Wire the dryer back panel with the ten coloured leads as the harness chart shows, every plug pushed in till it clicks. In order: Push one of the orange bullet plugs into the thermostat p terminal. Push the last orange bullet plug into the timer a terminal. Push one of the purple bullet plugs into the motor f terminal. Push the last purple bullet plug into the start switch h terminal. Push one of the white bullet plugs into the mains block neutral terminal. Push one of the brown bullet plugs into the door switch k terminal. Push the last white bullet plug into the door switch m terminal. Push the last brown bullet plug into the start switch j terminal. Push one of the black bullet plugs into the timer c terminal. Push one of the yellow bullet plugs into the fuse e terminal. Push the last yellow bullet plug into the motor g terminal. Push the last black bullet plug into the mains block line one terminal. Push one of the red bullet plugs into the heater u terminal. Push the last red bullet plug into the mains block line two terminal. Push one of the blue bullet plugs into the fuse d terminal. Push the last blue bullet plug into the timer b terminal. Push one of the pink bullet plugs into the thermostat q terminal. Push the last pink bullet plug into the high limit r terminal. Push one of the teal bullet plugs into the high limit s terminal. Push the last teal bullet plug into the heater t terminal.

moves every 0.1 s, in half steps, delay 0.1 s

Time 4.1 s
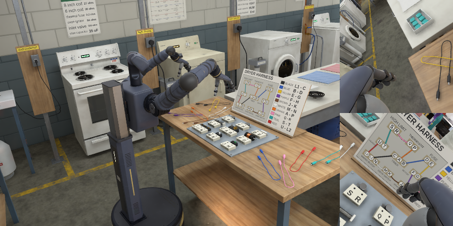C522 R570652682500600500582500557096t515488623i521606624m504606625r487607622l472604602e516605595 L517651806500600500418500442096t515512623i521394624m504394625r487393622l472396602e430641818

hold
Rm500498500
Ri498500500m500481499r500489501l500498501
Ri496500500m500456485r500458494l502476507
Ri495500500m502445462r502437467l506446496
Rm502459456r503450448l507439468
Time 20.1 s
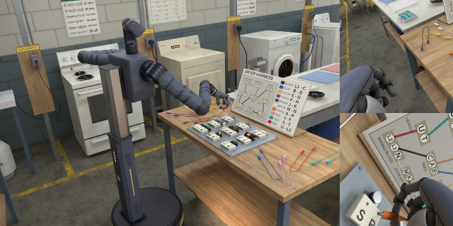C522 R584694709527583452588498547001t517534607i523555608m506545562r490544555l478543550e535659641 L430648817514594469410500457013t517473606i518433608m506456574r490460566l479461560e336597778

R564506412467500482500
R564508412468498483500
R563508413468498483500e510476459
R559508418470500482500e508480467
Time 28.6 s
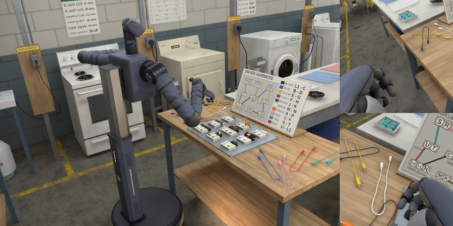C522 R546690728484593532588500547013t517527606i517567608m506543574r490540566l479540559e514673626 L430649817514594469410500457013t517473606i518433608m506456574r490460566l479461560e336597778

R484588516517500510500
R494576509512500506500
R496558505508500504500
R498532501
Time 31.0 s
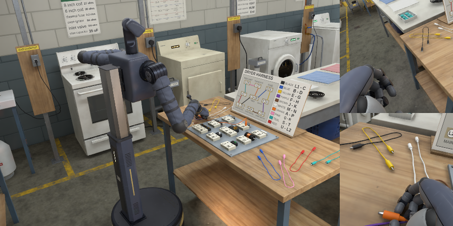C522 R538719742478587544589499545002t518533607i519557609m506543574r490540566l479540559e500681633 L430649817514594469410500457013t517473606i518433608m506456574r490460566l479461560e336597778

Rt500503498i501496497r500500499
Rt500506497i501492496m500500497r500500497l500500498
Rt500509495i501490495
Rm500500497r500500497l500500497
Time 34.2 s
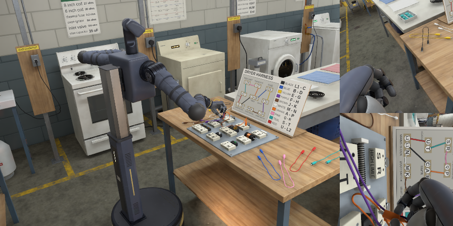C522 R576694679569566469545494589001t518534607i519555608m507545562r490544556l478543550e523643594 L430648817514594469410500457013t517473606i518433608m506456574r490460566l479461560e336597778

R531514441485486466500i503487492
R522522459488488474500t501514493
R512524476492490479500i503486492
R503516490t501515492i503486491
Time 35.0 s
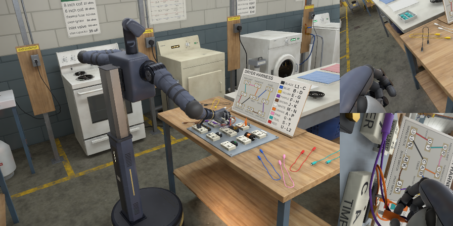C522 R582699669584546472535494593001t518534607i519555608m506545562r490544556l478542551e520640589 L430649817514594469410500457013t517473606i518433608m506456574r490460566l479461560e336597778

R500506500499500498500t502517491i503484490
R499514498t502517490
R499518498
R499518498
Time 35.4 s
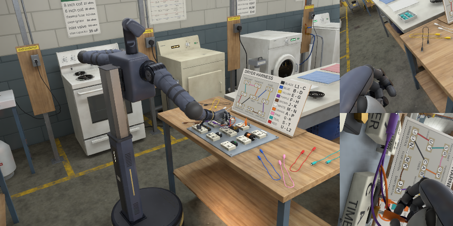C522 R582701669585545471535494593001t518534607i519555608m507545562r490544556l478542551e519642590 L430649817514594469410500457013t517473606i518433608m506456574r490460566l479461560e336597778

R499514498
R500506500
R500502500498500501500
hold
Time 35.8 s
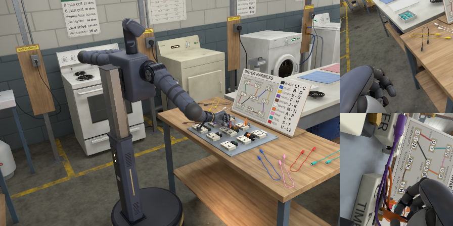C522 R582703668585545471535494594001t518534607i519555608m507545562r490544556l478542551e519643590 L430648817514594469410500457013t517473606i518433608m506456574r490460566l479461560e336597778

hold
hold
hold
hold
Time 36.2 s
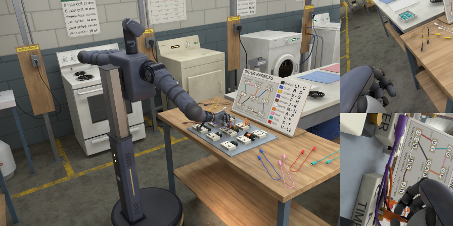C522 R582703668584545471535495594001t518534607i519555608m507545562r490544556l478542551e519643590 L430649817514594469410500457013t517473606i518433608m506456574r490460566l479461560e336597778

hold
hold
hold
R500502500
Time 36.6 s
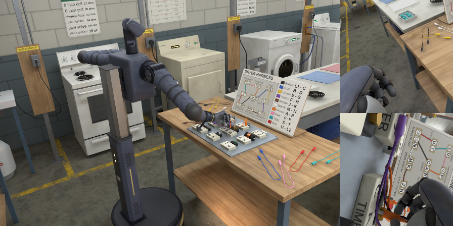C522 R582703668584545471535495594001t518534607i519555608m507545562r490544556l478542551e519643590 L430649817514594469410500457013t517473606i518433608m506456574r490460566l479461560e336597778

R500506500
R500508500
R500508500
R500508500
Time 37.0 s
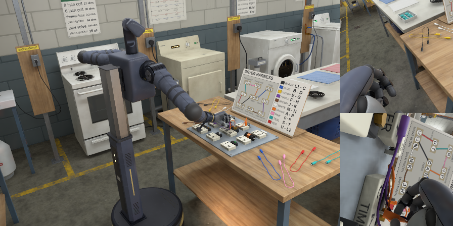C522 R582704669584545471535495594001t518534607i519555608m507545562r490544556l478542551e519644590 L430649817514594469410500457013t517473606i518433608m506456574r490460566l479461560e336597778

R500506500
R498506501501500502500t502518489i504483488
R497508500t502521487i504481486
R497508500t503523485i505479484
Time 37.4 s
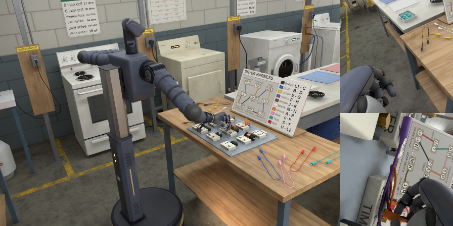C522 R581705669584545471535494593000t517535607i519555608m507545562r490544556l478542551e519644591 L430649817515594469410500457013t517473606i518433608m506456574r490460566l479461560e336597778

R497508500t504525483i506477482
R497510500
R497510500
R497512500
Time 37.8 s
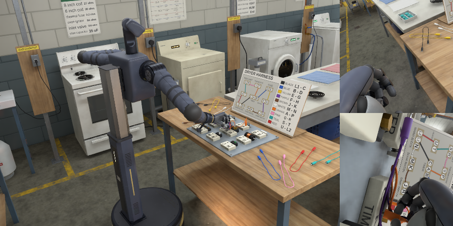C522 R581705669584545471535494593000t517535607i519555608m507545562r490544556l478542551e518645591 L430649817515594469410500457013t517473606i518433608m506456574r490460566l479461560e336597778

R497514500
R497516500
R498518497
R498520497
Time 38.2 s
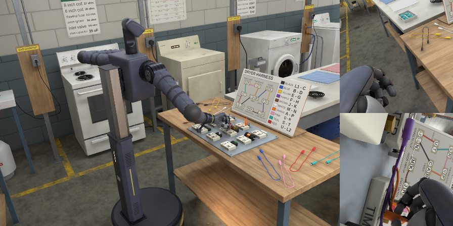C522 R581706669585545471535494593000t516535606i519555609m507545562r490544556l478542551e518645591 L430649817515594469410500457013t517473606i518433608m506456574r490460566l479461560e336597778

R498522497
R498524497
R500520497
hold
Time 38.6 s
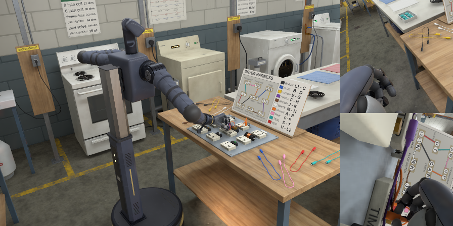C522 R581707669585545471535494593000t515535606i519555609m507545562r490544556l478542551e518646591 L429649817515594469410500457013t517473606i518433608m506456574r490460566l479461560e336597778

hold
hold
R499512498t505522486i505479484m500500501r500499501l500500501
R500506500t504511493i502491492m500499505r500498504l501499503
R500502500t503498499i500506498m500501507r500497507l501498507
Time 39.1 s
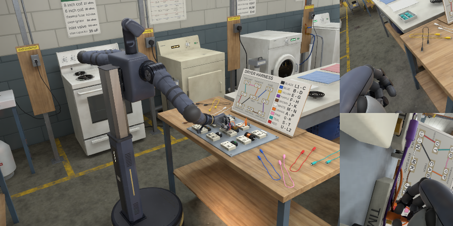C522 R581707669584545471535494593000t515535606i519555609m507545563r490543557l478542551e518646591 L430649817515594469410500457013t517473606i518433608m506456574r490460566l479461560e336597778

R500500500t502492502i499512499m500499509r500498508l500498505
R498498501t501490501i498512500r500499505
R500496500i499508501l500500502
R500494500t500498500i499502501m500500502r500500502
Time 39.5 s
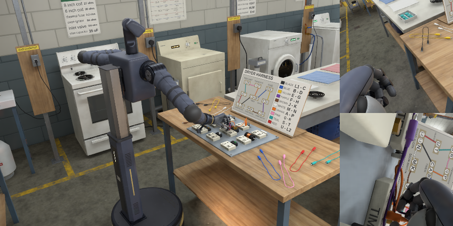C522 R581707669584546471535494594013t517527607i517567607m507544573r490540565l478539557e518645591 L430648817514594469410500457013t517473606i518433608m506456574r490460566l479461560e336597778

R500494500t500501500r500500501
Ri500499500l501500501
hold
hold
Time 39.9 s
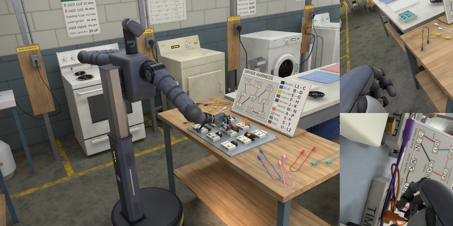C522 R581706669584546471535494593014t517527607i517567608m507544574r490540566l479539559e518645591 L430648817514594469410500457013t517473606i518433608m506456574r490460566l479461560e336597778

hold
hold
R490478503
R477450509501502502500
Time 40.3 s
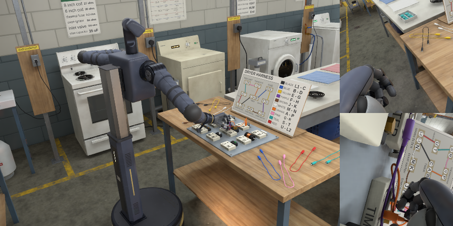C522 R581706669584546471535494593014t517527607i517567608m507544574r490540566l479539559e518644590 L430648817514594469410500457013t517473606i518433608m506456574r490460566l479461560e336597778

R466424522504504509500
R463408534507508520500e524468500
R467414543512514533500e531482515
R473434549518518542500e529502526
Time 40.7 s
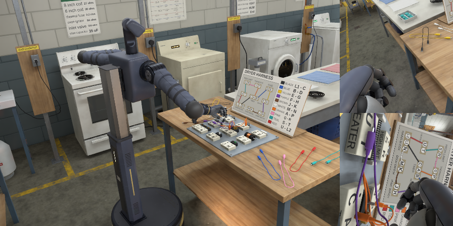C522 R573689674577556470540494591014t517527607i517567608m507544574r490540566l479539559e523639590 L430648817514594469410500457013t517473606i518433608m506456574r490460566l479461560e336597778

R476456549520518542500
R476472549520518542500
R475484548523518542500
R477490546525518541500
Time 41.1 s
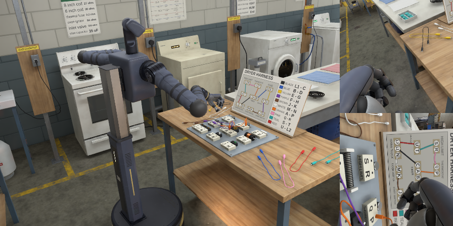C522 R567681685551581471554496584014t517527607i517567608m507544574r490540566l479539559e527644599 L430648817514594469410500457013t517473606i518433608m506456574r490460566l479461560e336597778

R477498546526518540500
R477504546528518539500
R478508545530520538500
R480516544531520537500
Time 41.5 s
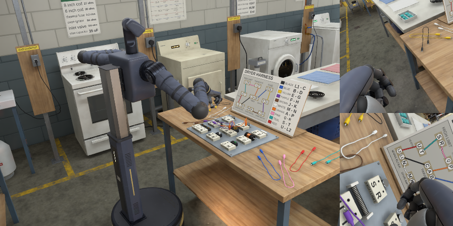C522 R560681696521597484566498575014t517527607i517567608m507544574r490540566l479539559e528651606 L430649817514594469410500457013t517473606i518433608m506456574r490460566l479461560e336597778

R478540541532518534500
R476564539529518531500
R481582528522514521500
R488590518514508512500
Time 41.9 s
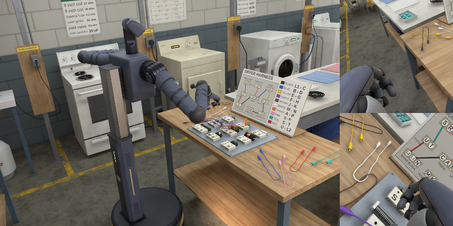C522 R554692706495600505576500565014t517527607i517567608m507544574r490540566l479539559e521659609 L430648817514594469410500457013t517473606i518433608m506456574r490460566l479461560e336597778

R493578510509504506500
R495558506507504503500
R497530502
R497510500
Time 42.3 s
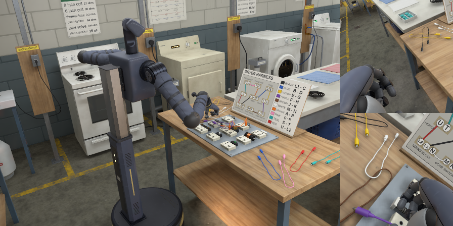C522 R553707708490599512578500562014t517527607i517567608m507544574r490540566l479539559e516664609 L430648817514594469410500457013t517473606i518433608m506456574r490460566l479461560e336597778

R499500498500500500500
hold
hold
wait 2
R487516519496500498500
